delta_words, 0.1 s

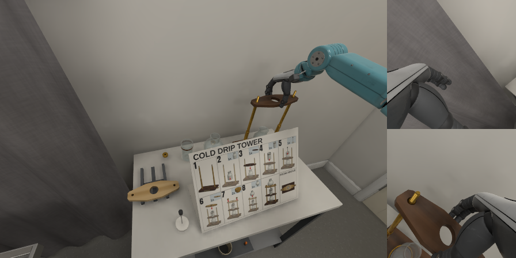R 334 345 568, 0 100 0, -26 0 97, 66, tips 15 6 124, 24 87 125, 6 87 125. L -398 -31 205, 0 100 0, 26 0 -97, 96, tips 15 12 123, 21 -106 124, 4 -106 125. Base. Head -15 42. Camera 653, 0 67 74, 100 0 0

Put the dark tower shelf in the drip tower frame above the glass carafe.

R right 1 down 35 near 1 close 15t501525498i499488500m500489499 L right 0 B500500500 E501500
